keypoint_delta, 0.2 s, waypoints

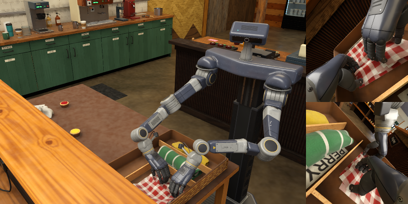R 38 937 1064, 0 100 -4, 81 -2 -59, 55, tips 15 12 125, 21 83 126, 4 82 125, -13 81 122, -29 84 110. L 121 938 965, 0 100 -4, 80 3 60, 31, tips 15 -25 124, 21 -71 125, 4 -71 125, -13 -70 122, -27 -72 109. Base. Camera 964, 0 44 90, 100 0 0

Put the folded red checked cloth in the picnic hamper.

R497501500488500511514499491t500491499i500508499m500505500r500505500l501504500 L501500501508501506491500493t500508501i499496500m500498500r500497500l500495500 B500500500
